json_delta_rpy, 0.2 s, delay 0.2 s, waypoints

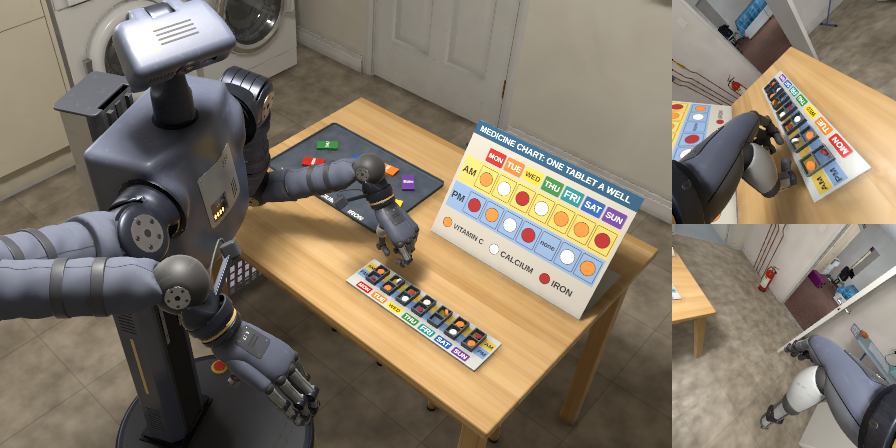R 383 -380 390, 0 0 -100, 100 0 0, 96, tips 15 -12 123, 21 106 124, 4 106 125, -13 107 122, -28 104 102. L 397 252 58, 1 0 -100, -87 50 0, 11, tips 18 -28 106, 17 -66 108, 6 -43 74, -10 -40 66, -21 -39 59. Base. Camera 661 -912 1236, -24 70 -67, 95 33 0

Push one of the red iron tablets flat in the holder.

{"right": {"position": {"x": 0.0, "y": 0.6, "z": 0.3}}, "left": {"position": {"x": -4.3, "y": 6.5, "z": 3.9}, "rotation": {"roll": 0.0, "pitch": 0.1, "yaw": 0.0}, "grip": 0.11, "thumb": {"thumb_x": -0.1, "thumb_y": 0.3, "thumb_z": 0.6}, "index": {"index_x": -0.4, "index_y": 1.1, "index_z": -0.2}, "middle": {"middle_x": 0.0, "middle_y": -0.1, "middle_z": 0.2}, "ring": {"ring_x": 0.0, "ring_y": 0.1, "ring_z": 0.0}, "little": {"little_x": 0.3, "little_y": 0.0, "little_z": 0.0}}}
